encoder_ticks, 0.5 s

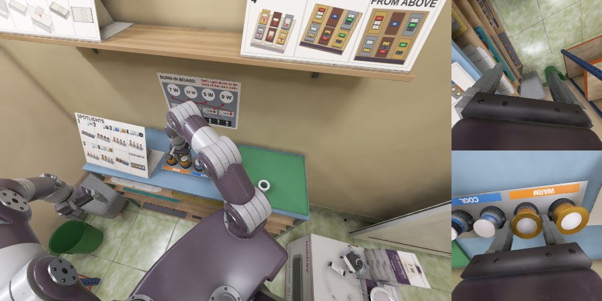R joints 4 50 21 73 0 36 47, 530 -217 73, 0 0 -100, 77 64 0, 59. L joints 5 45 17 76 0 42 -5, 536 230 129, 0 0 -100, 0 100 0, 94. Torso joints 749. Base. Head -42 53. Camera -2 -49 817, 45 -41 -80, -67 -74 0
2089,2613,2286,2881,2053,2462,2578,59,2103,2558,2238,2914,2047,2531,1994,94,749,0,0,2048,1567,2648

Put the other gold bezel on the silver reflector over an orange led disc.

2090,2614,2291,2878,2051,2458,3298,50,2102,2558,2237,2913,2047,2531,1995,94,749,0,0,2048,1569,2648
